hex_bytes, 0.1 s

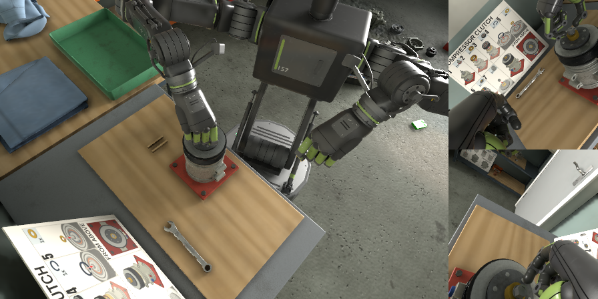R -12 599 389, 1 100 1, 51 0 -86, 10, tips 17 29 106, 17 65 108, 7 43 74, -10 41 66, -22 40 59. L 241 553 321, -1 100 0, 88 1 48, 21, tips 16 -22 106, 17 -72 108, 6 -44 74, -10 -40 66, -21 -39 59. Camera 799, 6 86 50, 100 -7 0

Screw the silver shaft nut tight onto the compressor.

8057FC80E804800561E6E8008008008008008008008008008008008008008008008007F9802800800800C66800800800800800800800800800800800800800800800
